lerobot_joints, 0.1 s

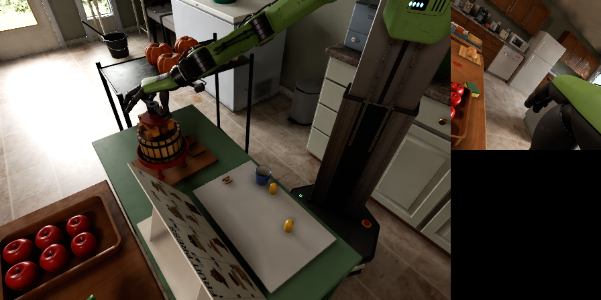R joints 5 51 84 -50 62, 523 -602 305, 28 -31 -91, 61 -67 42, 96, tips 8 -20 118, 24 104 125, 7 105 125, -10 40 66. Torso joints 877. Base. Camera 972 -47 771, -62 -39 -68, -52 86 -2
{"j1.pos": 4.6, "j2.pos": 51.4, "j3.pos": 83.6, "j4.pos": -50.2, "j5.pos": 61.8, "grip.pos": 100, "thumb_x.pos": 8.0, "thumb_y.pos": -20.4, "thumb_z.pos": 117.7, "index_x.pos": 23.9, "index_y.pos": 103.9, "index_z.pos": 124.8, "middle_x.pos": 6.5, "middle_y.pos": 105.4, "middle_z.pos": 125.3, "ring_x.pos": -9.8, "ring_y.pos": 40.3, "ring_z.pos": 65.7, "t1.pos": 877.0, "forward.pos": 0.0, "left.pos": 0.0, "turn_left.pos": 0.0}

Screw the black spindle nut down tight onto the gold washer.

{"j1.pos": 1.3, "j2.pos": 54.2, "j3.pos": 86.6, "j4.pos": -51.2, "j5.pos": 66.2, "grip.pos": 91, "thumb_x.pos": 15.6, "thumb_y.pos": -11.0, "thumb_z.pos": 123.5, "index_x.pos": 23.9, "index_y.pos": 90.8, "index_z.pos": 125.3, "middle_x.pos": 6.6, "middle_y.pos": 94.2, "middle_z.pos": 125.3, "ring_x.pos": -9.8, "ring_y.pos": 40.6, "ring_z.pos": 65.7, "t1.pos": 876.6, "forward.pos": 0.0, "left.pos": 0.0, "turn_left.pos": 0.1}
